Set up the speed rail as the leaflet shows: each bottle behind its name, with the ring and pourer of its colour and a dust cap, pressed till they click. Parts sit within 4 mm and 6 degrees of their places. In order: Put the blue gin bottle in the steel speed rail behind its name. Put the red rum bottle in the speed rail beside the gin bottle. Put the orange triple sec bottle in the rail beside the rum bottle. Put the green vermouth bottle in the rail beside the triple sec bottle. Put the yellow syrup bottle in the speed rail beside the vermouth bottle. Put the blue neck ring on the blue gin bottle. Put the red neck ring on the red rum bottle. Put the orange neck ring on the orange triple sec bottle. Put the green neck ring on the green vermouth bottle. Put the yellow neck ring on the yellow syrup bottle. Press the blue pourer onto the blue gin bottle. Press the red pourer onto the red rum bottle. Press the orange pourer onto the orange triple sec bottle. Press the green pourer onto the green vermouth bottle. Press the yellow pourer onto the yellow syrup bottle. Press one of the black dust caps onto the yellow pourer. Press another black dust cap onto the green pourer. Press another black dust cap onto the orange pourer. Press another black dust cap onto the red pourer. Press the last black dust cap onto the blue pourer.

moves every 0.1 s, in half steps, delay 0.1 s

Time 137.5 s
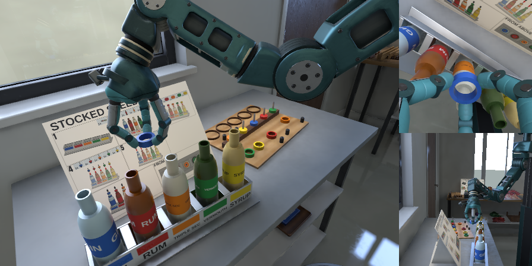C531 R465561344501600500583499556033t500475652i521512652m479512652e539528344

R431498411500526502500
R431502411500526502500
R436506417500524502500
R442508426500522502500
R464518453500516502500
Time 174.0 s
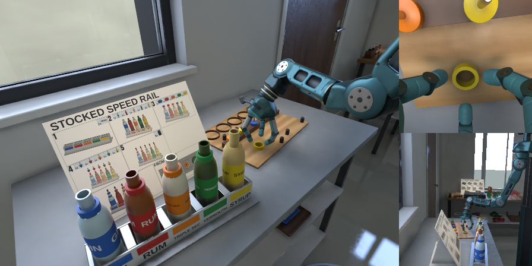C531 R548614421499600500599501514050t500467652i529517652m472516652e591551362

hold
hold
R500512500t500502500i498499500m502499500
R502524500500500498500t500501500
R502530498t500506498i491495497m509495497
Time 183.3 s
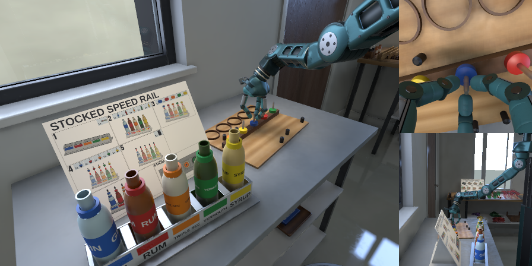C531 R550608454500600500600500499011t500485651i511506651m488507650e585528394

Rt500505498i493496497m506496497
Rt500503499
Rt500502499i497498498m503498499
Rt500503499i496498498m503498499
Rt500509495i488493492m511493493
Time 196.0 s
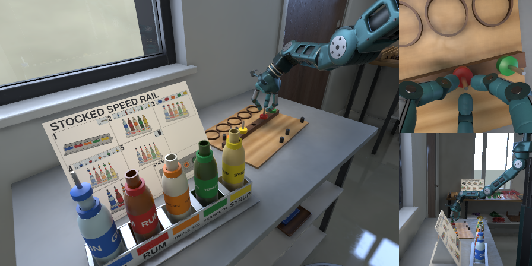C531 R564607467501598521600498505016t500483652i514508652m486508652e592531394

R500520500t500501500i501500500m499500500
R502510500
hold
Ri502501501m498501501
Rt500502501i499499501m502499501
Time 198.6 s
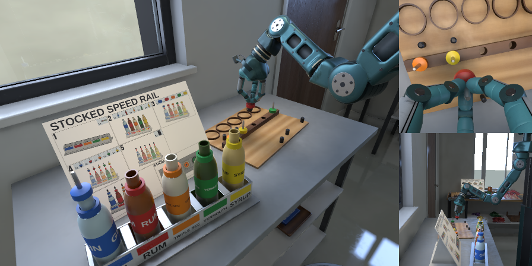C531 R539580435500598520600498509000t500492651i509505651m494504651e584547369

R436464415496494498500
R436464415496494500500
R438464414498494500500t500526482i468480471m530483474
R438466414498492500500t500520487i473484479m524487482
R438464414498492500500i474484479m523487482
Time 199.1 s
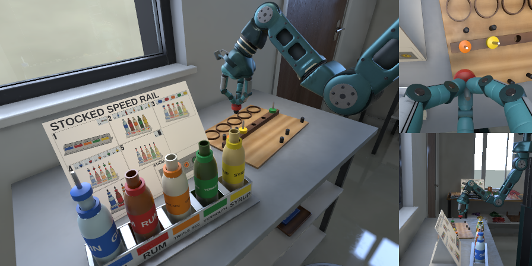C531 R523571412500598518599498515001t500492651i509505651m494504651e577548361

R435464413498494500500i474484479m524487482
R435466413498494500500i474484479m524487482
R435470413498492500500i474484479m524487482
R437470412498492500500
R437472412496494500500
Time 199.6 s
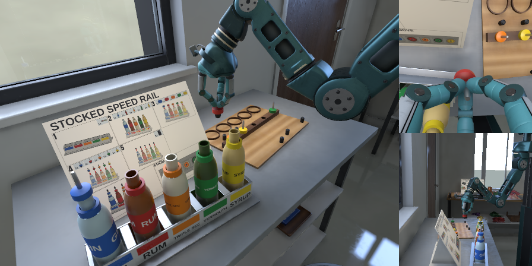C531 R506562390499599517598498521001t500491651i509505652m493504651e567546355

R435474413
R435478411498498500500
R435478409
R435480409498498500500t501520487i474483479m524487482
R435482409t501520487i474483479m524487482
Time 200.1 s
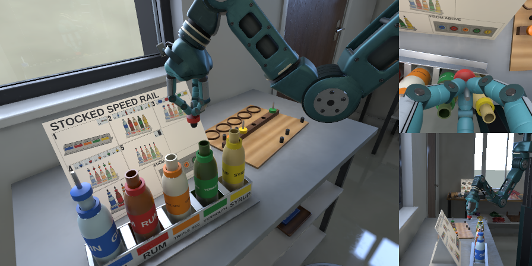C531 R490556367499599516597498524001t500491651i509505652m493504651e554541346

R437484410t501520487i474483479m524487482
R437486410498498502500t501520487i474483479m524487482
R437486408t501520487i474483479m524487482
R437486410t501522486i473482477m526487480
R442490416498500500500t501524484i470481473m529485477
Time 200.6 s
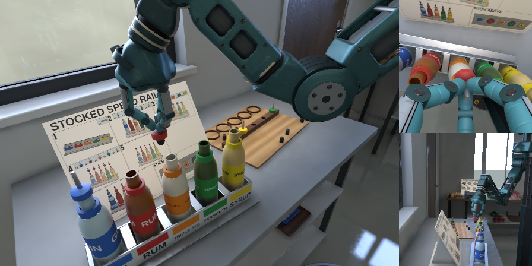C531 R473552343498599514597498525001t500491651i509505652m493504651e543533335

R449498428t501527481i467479468m531483472
R469512454t501528480i466479467m533482471
R487524481t501528480i466479467m533482471
R498520496t501528480i466479467m532483471
R500508500t501528480i466478467m532483471
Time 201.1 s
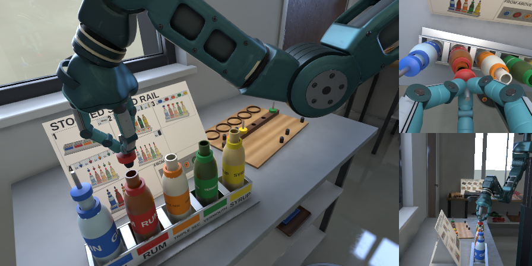C531 R464555330499599514597498525000t500492651i509505651m494504651e540529329

Rt501528480i466478467m532483471
Rt501528480i466478466m532483471
Rt501528480i466478466m532483471
R500502500498498502500t501528480i466478466m532483471
R502506500t501528480i466478466m532483471
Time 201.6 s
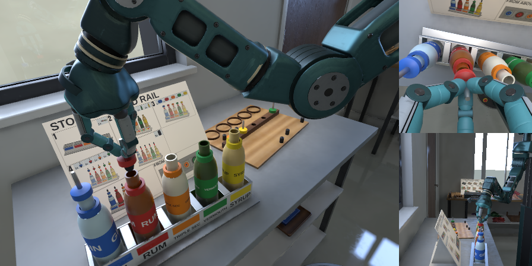C531 R464555330498599514597498525000t500492651i509505651m494504651e540529329

R504510500496500502500t501528480i466478466m532483471
R504512500t501528480i466478466m532483471
R502518500t501528480i466478466m532483471
R500524500500500502500t501528480i466478466m532483471
R500524500t501528480i466478466m532483471
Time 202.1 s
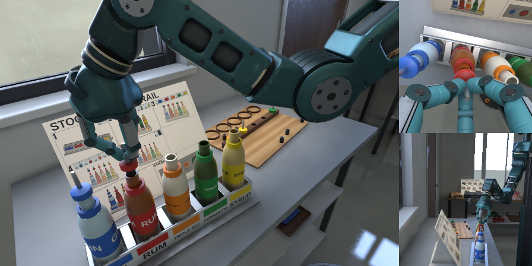C531 R464559330497599511597500525000t500492651i509505651m494504651e542532330

R500522500t501528480i466478467m532483472
R500520500t501528480i466478466m532483472
R500520500t501528480i466478466m532483472
R500524500t501528480i466478467m532483472
R500528500t501528480i466478467m532483472
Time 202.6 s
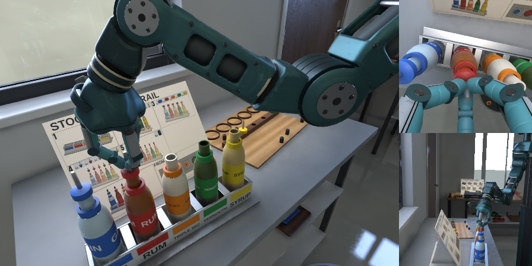C531 R464562330495599512597502525000t500492651i509505651m494504651e544533330

R500528502t501527480i466478467m532484472
Ri466480469m533481469
R500526500
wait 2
R500518500500500498500
R500510500498500500500t500521486i472484478m526485478
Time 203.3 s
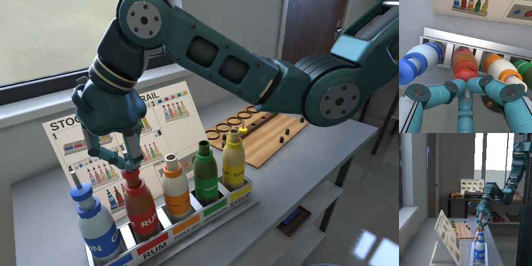C531 R464562330494599512597503525000t500492651i509505651m494503651e544533330

R498506500t500508496i489494494m510494494
R498502500t500499500i500500501m500500501
R500502500i501500500m499500500
R502500500t500499499i501501499m499501499
R500486502t500499499i501501499m499501499
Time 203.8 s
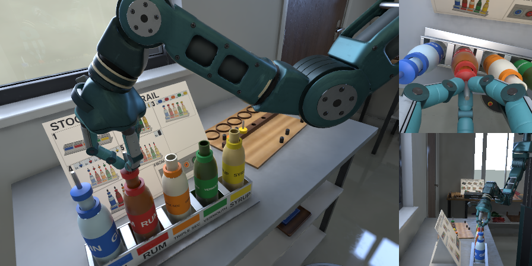C531 R464562330494599511597503525006t500489651i511506652m492505652e544534330

R500468502t500495500i504502500m494503500
R503440508t500489501i508505501m490506501
R511428515500498500500t500491501i506504501m490506501
R525446540500494500500m494503501
R541482565498490498500
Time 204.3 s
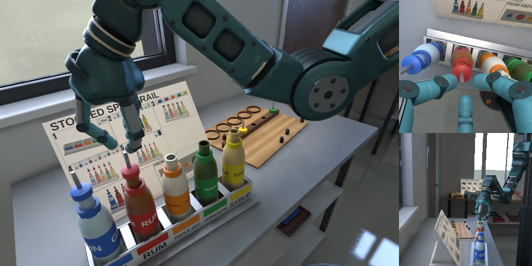C531 R466549333493599511596503527026t500479652i518510653m482511652e541531332

R552514584498490496500
R557526592498490496500
R559532592498488498500
R559532590496488498500t500499501
R557536588496488496500
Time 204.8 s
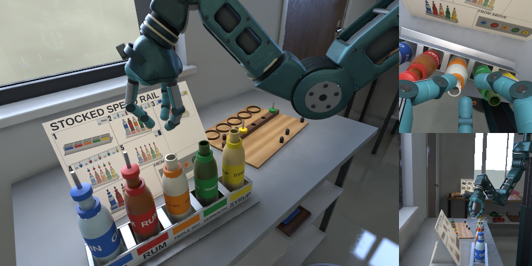C531 R482556358494600507593503537027t500478652i518511653m481511652e551539345

R557538588498492496500
R557542586498500498500
R557546586498508498500
R556550582498514498500
R556554580498518496500
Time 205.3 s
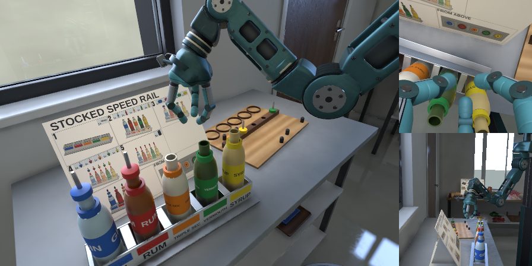C531 R496566378496600505594502535027t500478653i518511653m481511652e563544354

R554556580498518496500
R552556582498518498500
R550554583498512498500
R550554585498504498500
R547552587498498498500
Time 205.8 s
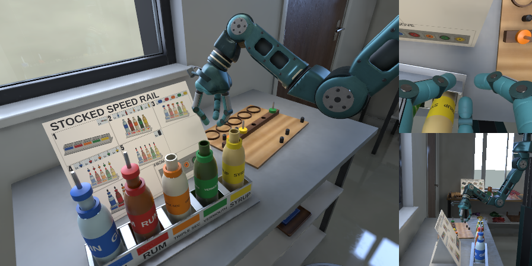C531 R509580399498600503597501524027t500478653i518511653m481511652e573547360

R545550589498496500500
R545550591498496498500
R543550589498496498500
R538552581498494498500
R533554568
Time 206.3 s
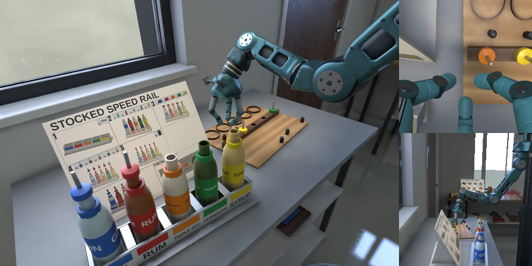C531 R521594422500600500596500528027t500478653i518511653m481511652e575542373

R521550541500498500500
R509542517
R500522504
hold
R500500498
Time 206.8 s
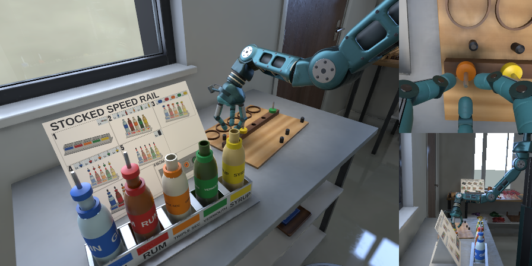C531 R523602428500600499596500528027t500478653i518511653m481511652e575539377

hold
hold
hold
R500506498t500506500i495497500m504498500
R502514498
R502526498m504498500
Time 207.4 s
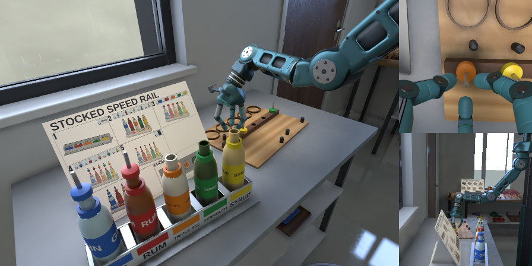C531 R523603427500600500596500528022t500481653i516509653m483510652e575539377

R502532500t500506498i493496497m506496498
R500528502t500501500i499500500m502499500
R500518502
R500508500
Rt500499500
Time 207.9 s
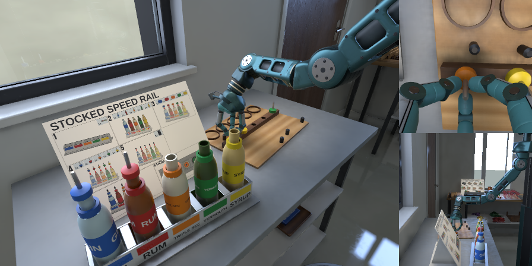C531 R524609427500600499596500528014t500485653i513507652m487508652e575539378

hold
Rt500503500i497499500m502499500
Rt500505500i495497500m504498500
Rt500505500
Rt500505500i495497500m504498500
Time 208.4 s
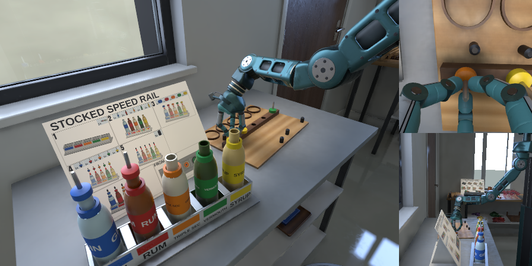C531 R524610427500600500596500528007t500488653i510506653m490506652e575539378

Rt500501500i499499500m504498500
Rt500502499i498499499m501500500
Rt500513493i484491489m514492490
Rt500523485i471483477m526485478
R500498500t500523486m526485479
R500484500
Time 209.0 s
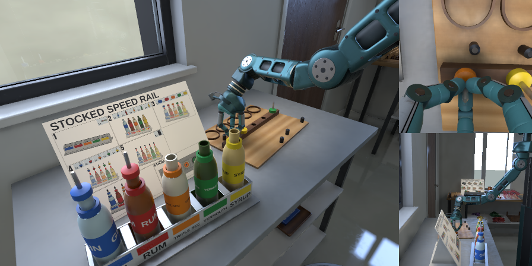C531 R524610427500600500596500528001t500491652i508504652m492504651e575539378

R500464498t500521487m525486481
R495438488
R490420475500502500500i473484479
R480420447500504500500t500523486i472483477m526485479
R470434422500506498500t500525483i469482473m529483475
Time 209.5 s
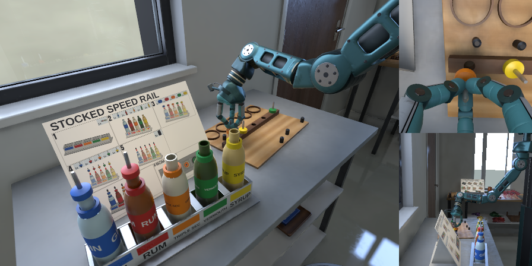C531 R522596424499600500596501527001t500491652i508504652m492504651e576542372

R461444407500506498500t500528480i466480468m532482471
R459446405500506498500t500529479i465479466m533481469
R459446409
R457444411498500500500
R457442413498496500500
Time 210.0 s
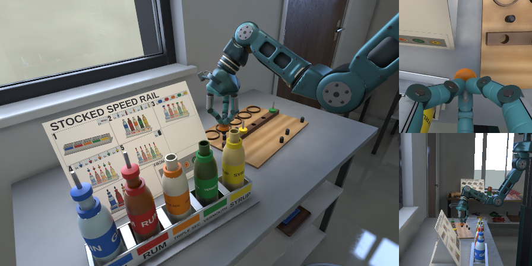C531 R512581401500600501597500524001t500491652i507504652m493504651e573547361

R455442413498492500500
R451442413500492500500t500527482i467481470m531482473
R451446413500492500500t500522486i472483477m526485479
R451446411498494500500i473484478m525486480
R453450409498496500500t500521487i474484479m524486481
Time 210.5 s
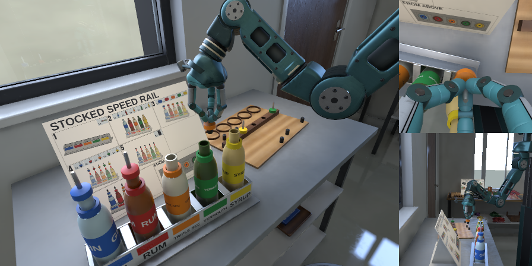C531 R500566378500600501596500529001t500491652i508504652m492504651e564544354

R453452409i473484479
R453454407i473484479
R453456405
R453460407
R458472417
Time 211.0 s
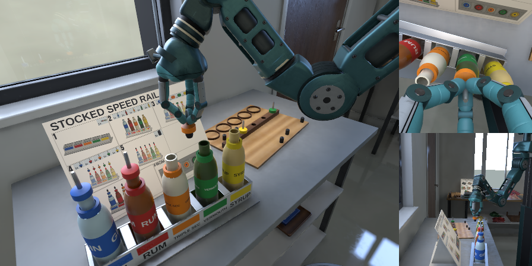C531 R488554354500600500595500531001t500491652i508504652m492504651e552539345

R465486430
R479508457
R491522481
R500520496
hold
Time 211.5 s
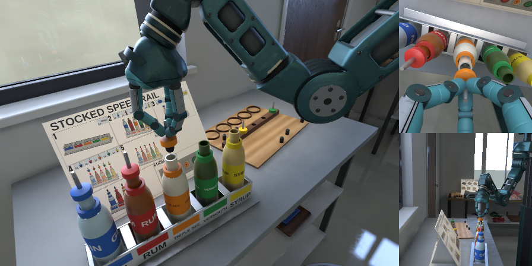C531 R482554341500600500595500530001t500491652i508504652m492504651e550538340

hold
hold
R498504500502502502500
R498506502
R500506502502500502500
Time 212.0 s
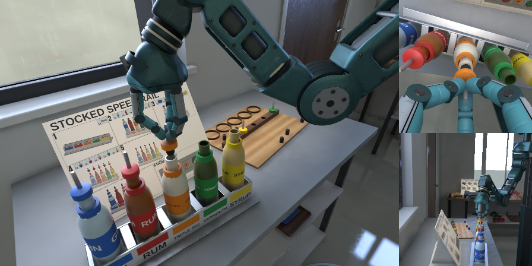C531 R482555341499600501595500530001t500491652i508504652m492504651e550539339

R500506502504500504500
R500514500
R500522500
R500526500
R500526500
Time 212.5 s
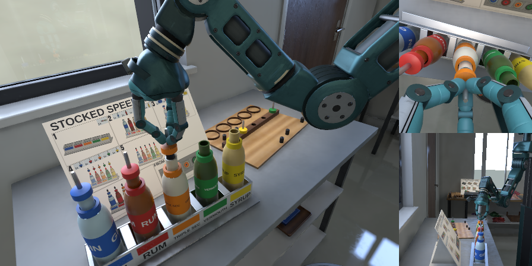C531 R482559342498600503595501530001t500491652i508504652m492504651e553541339

R500524500i473483478
R500520500i474483478
R502522500t500523485i472482476m526485479
R500526502t500525483i469481472m529483476
R498526502t500528480i467479468m531482472
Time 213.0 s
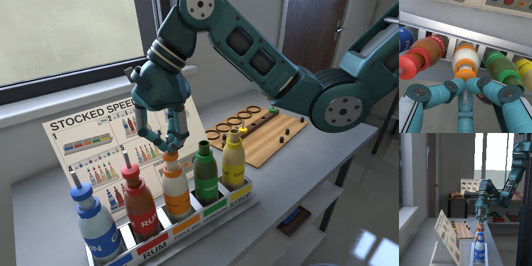C531 R482562342496600503595503530001t500491652i507504652m493504651e555542338

Rt500529479i465480467m533481469
hold
R500524502
hold
R500516500500500498500
R498508500500500500500t500522486i472484477m527485479
R498506500t500508496i489494494m510494494
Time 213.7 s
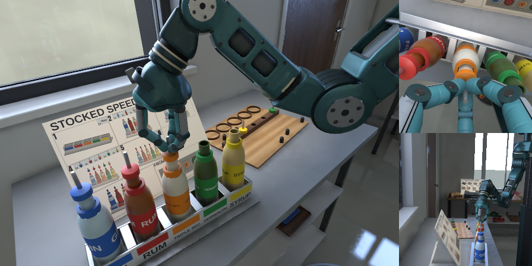C531 R482562342496600503595503530000t500491652i507504652m493504651e555542338

R498504500t500499500i500500501m500500501
R500502500i501500500m499500500
R500500500t500499499i501501499m499501499
R500486500t500499499i501501499m499501499
R500466502t500495500i505503500m495503500
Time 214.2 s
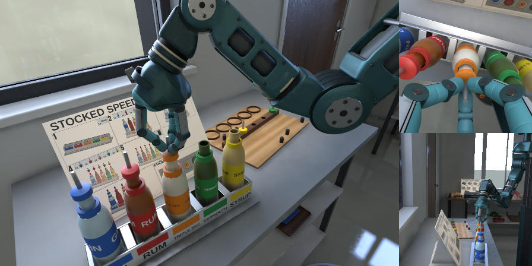C531 R482561342496600503595503530007t500489652i510506652m490506651e554542338

R503438508t500490501i510506500m490506501
R511426517i508505500m491505501
R531446542502502502500m495503501
R547482567504502502500
R558510584506500502500
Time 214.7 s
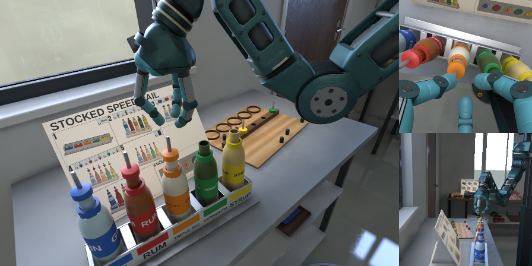C531 R487549350494600504596504529027t500479653i519511652m481511652e552539343

R563522592508500501500
R563528592508500501500
R563528590506500502500
R563528590506500502500
R563530592506500502500
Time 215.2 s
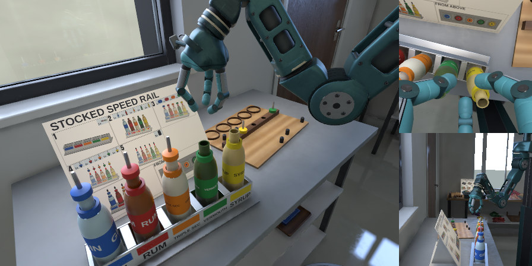C531 R503555373492599510595504529027t500479653i519511652m481511652e565546352

R561530592508500501500
R561530592508502501500
R561530590508514501500
R563532590506524502500
R563532590506532502500
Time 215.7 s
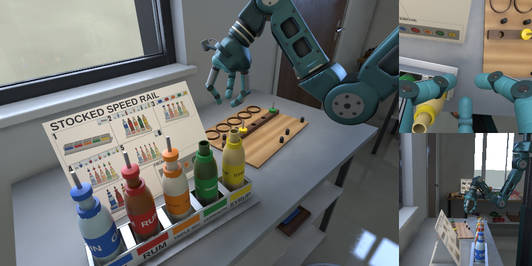C531 R519563397492598517598505522027t500479653i519511652m481511652e578550357

R561532590508534501500
R561532590508536499500
R561532590508536499500
R559532590508534501500
R559534590508534501500
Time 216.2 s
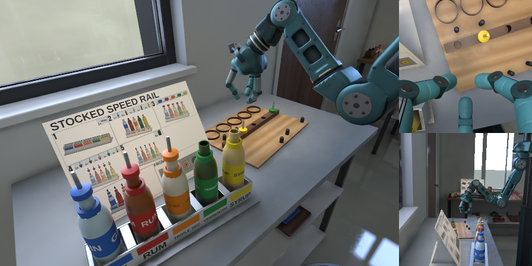C531 R535571421497597524599505491027t500479653i519511652m481511652e586551359

R561534588508534501500
R561534588510532501500
R561534588510522501500
R561536588508510501500
R563536588508502501500
